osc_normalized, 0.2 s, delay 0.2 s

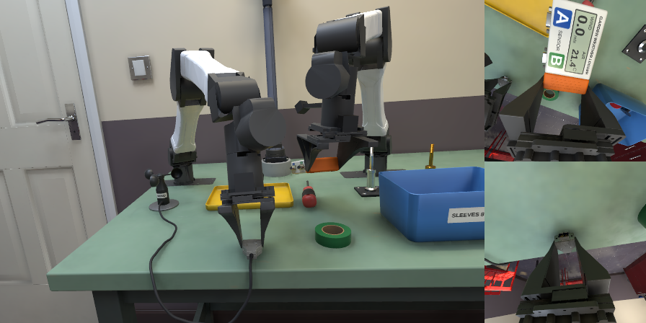R 489 -58 18, 32 4 -95, -5 100 3, 32. L 344 90 109, -3 -7 -100, -26 96 -6, 66. Camera 945 -21 264, -97 -9 -22, -8 99 -7

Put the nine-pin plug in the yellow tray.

[-0.041, -0.031, 0.066, -0.009, 0.023, -0.045, 0.40, 0.000, -0.022, -0.018, -0.003, 0.026, 0.078, -0.62]
